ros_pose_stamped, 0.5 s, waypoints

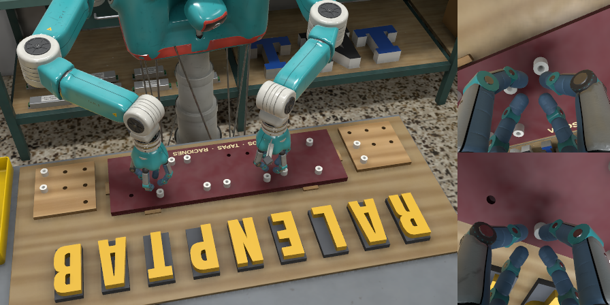R 532 -227 77, 0 -1 -100, 46 89 -1, 20, tips 0 -17 122, 16 0 122, 0 17 122, -17 0 122. L 562 66 76, 0 1 -100, 30 -95 -1, 20, tips 0 17 122, 17 0 122, 0 -17 122, -16 0 122. Base. Camera 1440 -298 1115, -66 19 -73, 28 96 0
right_pose: {position: {x: 0.5323, y: -0.2271, z: 0.0767}, orientation: {x: 0.236, y: 0.972, z: -0.003, w: 0.000}}
right_gripper: {position: 0.0204}
right_thumb: {thumb_x: 0.0000, thumb_y: -0.0170, thumb_z: 0.1217}
right_index: {index_x: 0.0161, index_y: 0.0000, index_z: 0.1217}
right_middle: {middle_x: 0.0000, middle_y: 0.0168, middle_z: 0.1223}
right_ring: {ring_x: -0.0171, ring_y: 0.0000, ring_z: 0.1219}
left_pose: {position: {x: 0.5616, y: 0.0657, z: 0.0763}, orientation: {x: -0.988, y: -0.151, z: -0.002, w: 0.005}}
left_gripper: {position: 0.0203}
left_thumb: {thumb_x: 0.0000, thumb_y: 0.0168, thumb_z: 0.1220}
left_index: {index_x: 0.0168, index_y: 0.0000, index_z: 0.1217}
left_middle: {middle_x: 0.0000, middle_y: -0.0169, middle_z: 0.1219}
left_ring: {ring_x: -0.0163, ring_y: 0.0000, ring_z: 0.1220}
base: {forward: 0.0000, left: 0.0000, turn_left: 0.000}

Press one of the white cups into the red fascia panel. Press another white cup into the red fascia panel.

right_pose: {position: {x: 0.4319, y: -0.4048, z: 0.0813}, orientation: {x: 0.237, y: 0.971, z: -0.003, w: -0.004}}
right_gripper: {position: 0.0255}
right_thumb: {thumb_x: 0.0000, thumb_y: -0.0195, thumb_z: 0.1228}
right_index: {index_x: 0.0194, index_y: 0.0000, index_z: 0.1228}
right_middle: {middle_x: 0.0000, middle_y: 0.0201, middle_z: 0.1233}
right_ring: {ring_x: -0.0188, ring_y: 0.0000, ring_z: 0.1224}
left_pose: {position: {x: 0.5320, y: 0.2431, z: 0.0822}, orientation: {x: -0.988, y: -0.152, z: 0.002, w: 0.003}}
left_gripper: {position: 0.0260}
left_thumb: {thumb_x: 0.0000, thumb_y: 0.0194, thumb_z: 0.1230}
left_index: {index_x: 0.0196, index_y: 0.0000, index_z: 0.1230}
left_middle: {middle_x: 0.0000, middle_y: -0.0194, middle_z: 0.1227}
left_ring: {ring_x: -0.0194, ring_y: 0.0000, ring_z: 0.1228}
